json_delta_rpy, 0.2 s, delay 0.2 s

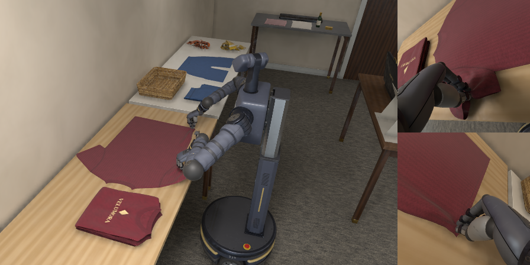R 426 -244 31, -5 0 -100, 100 -3 -5, 0, tips 17 39 125, 21 51 126, 7 47 126, -13 47 122, -28 49 109. L 355 207 50, -4 -2 -100, -94 -34 4, 0, tips 16 -41 125, 22 -53 126, 5 -50 125, -12 -47 121, -28 -49 109. Base. Camera -35 1577 1254, 18 -81 -56, -97 -25 4

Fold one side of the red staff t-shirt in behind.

{"right": {"position": {"x": 6.0, "y": -0.2, "z": 9.8}, "rotation": {"roll": 0.0, "pitch": 1.8, "yaw": 0.0}}, "left": {"position": {"x": 12.2, "y": -0.3, "z": 20.2}, "rotation": {"roll": -0.4, "pitch": 1.1, "yaw": -2.0}}}
